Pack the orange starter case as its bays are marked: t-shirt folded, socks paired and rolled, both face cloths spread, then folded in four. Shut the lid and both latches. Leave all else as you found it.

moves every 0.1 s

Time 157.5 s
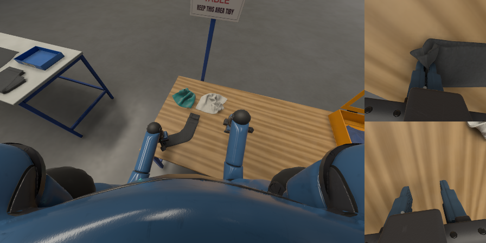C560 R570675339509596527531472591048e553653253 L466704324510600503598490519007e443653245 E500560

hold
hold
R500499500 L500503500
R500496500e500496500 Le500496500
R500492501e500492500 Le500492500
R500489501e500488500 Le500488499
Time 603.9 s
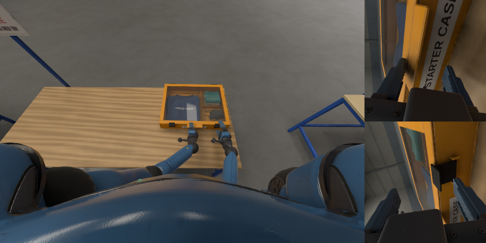C560 R566702358490531595503595469090e547652234 L515717364501546589500589454062e464650265 E500560

R501501500 L496508499
R501501498498501500500 L497506499
R500500497498501500500 L497503498
R500499496498500500500 L497501497496500500511
R501499495498500500500 L497499497
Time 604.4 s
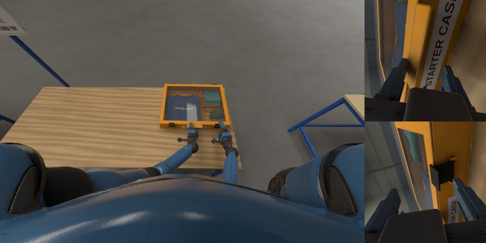C560 R566702355491535593503594466090e546652230 L514716362501549587499587451059e462650263 E500560

R501499494497500499500 L497496496498500501520
R501498492497500499500 L497492493498500500500
R502496490496500500500 L496491488497500500508
R502495488495500500500 L493489483497500500500
R503494486494500499500 L490489479496500500504
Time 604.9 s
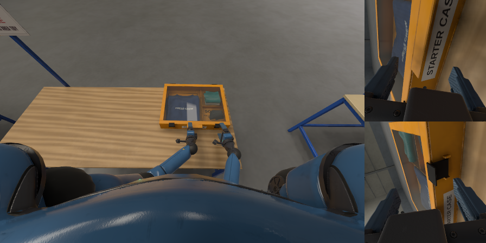C560 R567700350491541591504591459090e543651227 L512712357501553585499585447086e456652257 E500560

R503493485493500499500 L488488477496500500500
R503494487494500500500 L487487478496500500500
R502497493497500500500 L486487481495500500500
L486487484496500500500
L491492491
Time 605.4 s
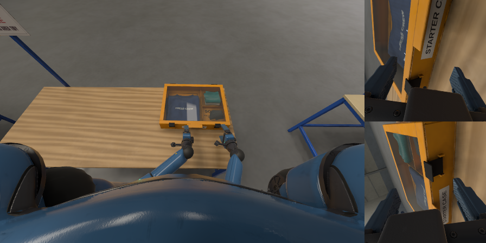C560 R568698345492548587505588452090e541650224 L504704345501560580499580440090e445653248 E500560

R500500501
hold
hold
hold
hold
R499499499
